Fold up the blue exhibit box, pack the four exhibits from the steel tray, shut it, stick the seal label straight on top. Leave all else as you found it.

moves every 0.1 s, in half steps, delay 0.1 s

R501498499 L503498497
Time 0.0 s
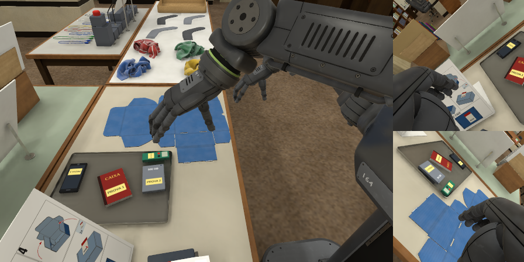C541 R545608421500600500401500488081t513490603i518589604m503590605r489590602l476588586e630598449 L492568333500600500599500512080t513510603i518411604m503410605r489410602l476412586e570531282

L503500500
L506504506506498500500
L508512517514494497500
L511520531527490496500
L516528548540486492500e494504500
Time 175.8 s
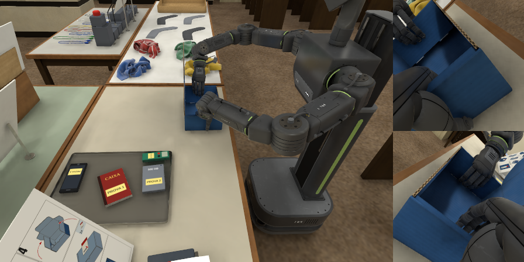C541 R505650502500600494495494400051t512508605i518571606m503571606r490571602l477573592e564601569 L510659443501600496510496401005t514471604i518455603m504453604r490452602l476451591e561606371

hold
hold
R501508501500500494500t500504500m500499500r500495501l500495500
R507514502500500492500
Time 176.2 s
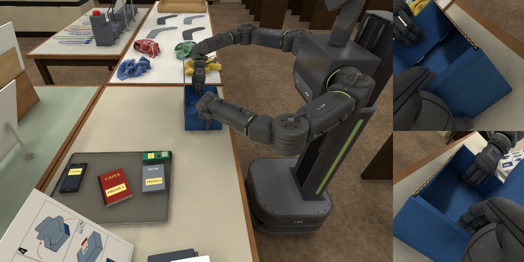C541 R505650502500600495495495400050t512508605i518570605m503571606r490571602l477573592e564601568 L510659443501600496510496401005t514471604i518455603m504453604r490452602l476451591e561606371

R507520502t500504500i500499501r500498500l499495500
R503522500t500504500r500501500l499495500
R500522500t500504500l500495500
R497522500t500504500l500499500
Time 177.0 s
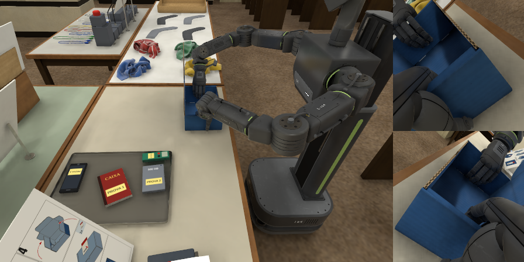C541 R506655502503600495495495400040t513518605i518570606m503571606r489571602l477567592e564604568 L510659443501600496510496401005t514471604i518455603m504453604r490452602l476451591e561606371

R497516500t500504500
R497516500t500505500
R497514500
R497512500t500504500
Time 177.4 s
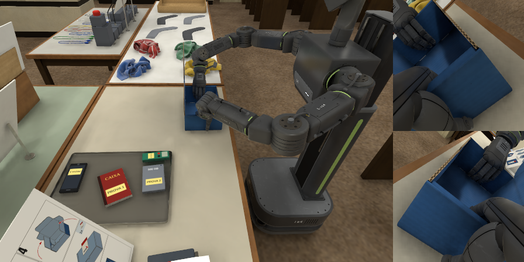C541 R506657502503600495495495400034t513523605i518570606m503570606r489571602l477567591e564605568 L510659443501600496510496401005t514471604i518455603m504453604r490452602l476451591e561606371

R497510500t500504500
R499510501t500504500
R499510501t500504500
Rt500504498i500498499m500498499
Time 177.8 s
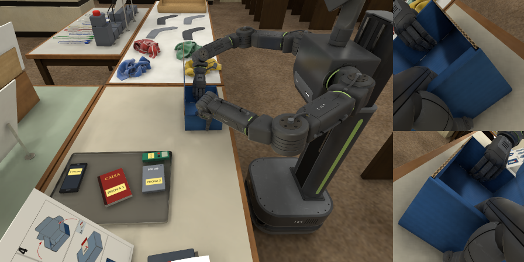C541 R506658502502600495495495400030t513527605i518569605m503570605r489571602l477568591e564605568 L510659443501600496510496401005t514471604i518455603m504453604r490452602l476451591e561606371

Rt501516494i500491499m500494499r500498500
Rt503526487i500485498m500491498r500496500
Rt504529485i499484498m500490498r500495499l500497501
Rr500495499l500496501
Rt504528486r500495499
Rl501498500
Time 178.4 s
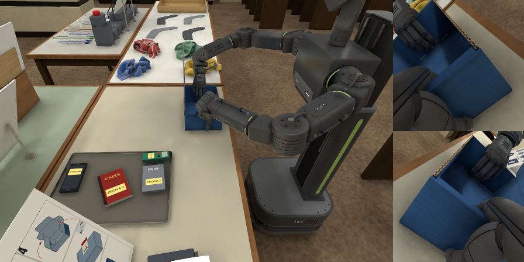C541 R506658502502600495496495400025t513530604i517566605m503568605r489569602l477567592e564605568 L510659443501600496510496401005t514471604i518455603m504453604r490452602l476451591e561606371

R497504500503502497500
R497498500509502497500
R496492498513502496500
R496486498518502496500
R497484497518500496500
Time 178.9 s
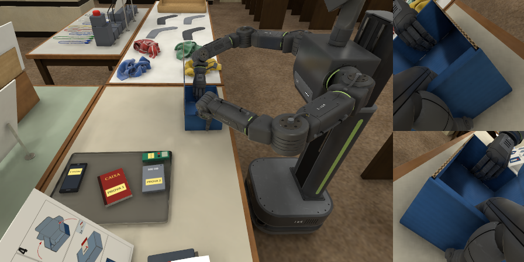C541 R506657502503600499495499400024t513530604i517566605m503568605r489569602l477567592e563603567 L510659443501600496510496401005t514471604i518455603m504453604r490452602l476451591e561606371

R497486497517500498500
R497490497513500499500
hold
R499496499504502499500t504527486i500485497m501491499r501495500l499498500
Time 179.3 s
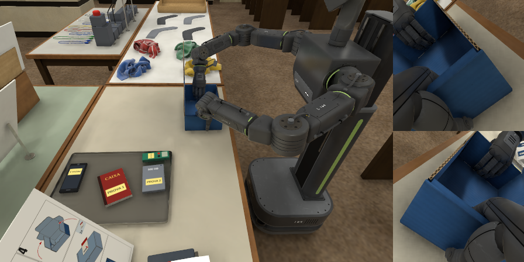C541 R506655502503600507496507400023t513531604i517565605m503567604r489568601l477566592e561601566 L510659443501600497510496401005t514471604i518455603m504453603r490452602l477451591e562607371

hold
R497500500
Rt504527486m500493499r500496500l500497500
hold
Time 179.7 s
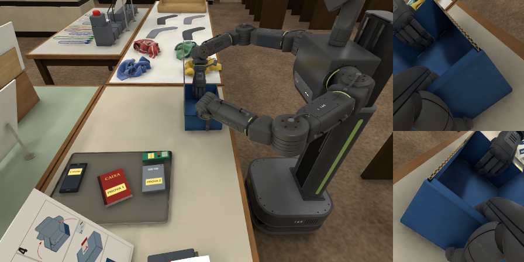C541 R506655503503600508495508400020t513532604i518563605m504565605r490566602l477565592e561601566 L510659443501600497510497401005t514471604i518455603m504453603r490452602l477452591e562607371

hold
hold
hold
hold
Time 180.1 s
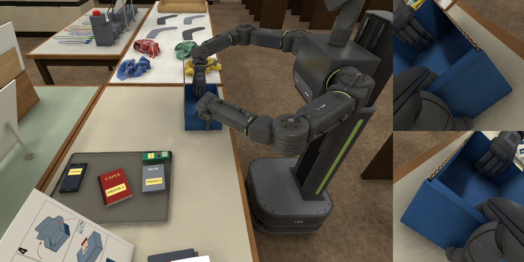C541 R506655503503600508495508400019t513532604i518562605m503564605r490565602l477564592e561601566 L510659443501600497510497401005t514471604i518455603m504453603r490452602l477452591e562607371

R499510499496500498500t501515494i500494499m500497499r500498500
R499518499493500498500t500500499i500501500m500501500r500501500l500501500e501506501
R499518499496500498500t500499500
R499512499501500499500t500499500i500502500m500502500r500502500l500502500
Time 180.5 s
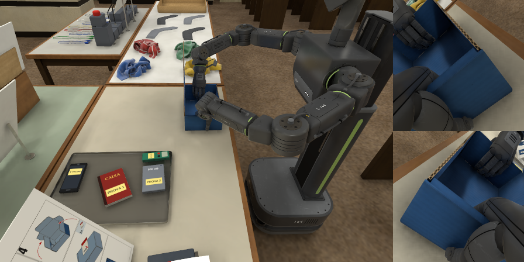C541 R506657503504600506495506400022t513529604i518563605m503565605r489566602l477564592e562601566 L510659443501600496510496401005t514471604i518455603m504453603r490452602l477452591e561606371

R497500497507500499500t500499500i500502500m500503500r500503500l500503500
R497494497513500499500t500499500i500503500m500503500r500504500l500504500
R499492499513500499500t500486500i500509500m500509500r500508500l500508500
R497492500511500500500t500480499i500510500m500509500r500507500l500505500
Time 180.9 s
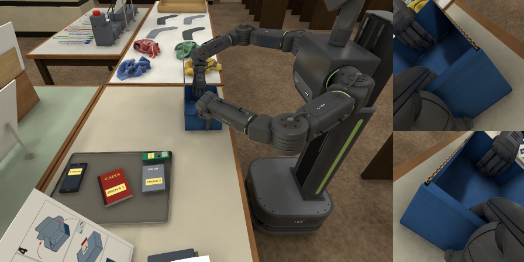C541 R506656502504599510495510401028t512528604i518567605m503568605r489569602l477568592e561600564 L510659443501600495510495401005t514471604i518455603m504453603r490453602l477452591e561606372

R499494501507500499500t500484500i500509500m500508500l500502500
Rt500492500i500504500m500505500l500498500
Ri500499500m500500501l500498500
Ri500496500m500497500l500499500
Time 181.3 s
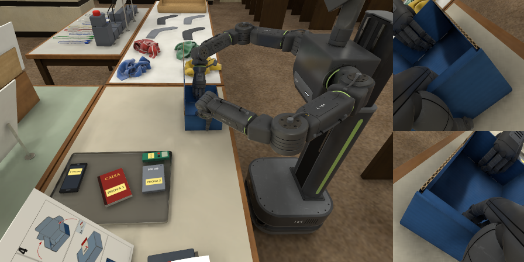C541 R506655503504599514496514401054t512511604i518576605m503578605r489576602l477571592e560599564 L510659443501600495509495401005t514471604i518455603m504453603r490453602l477452591e561606372

Ri500494500m500495500l500498500
Rt500501500m500495500
Ri500496500
Ri500496500m500497500r500498500
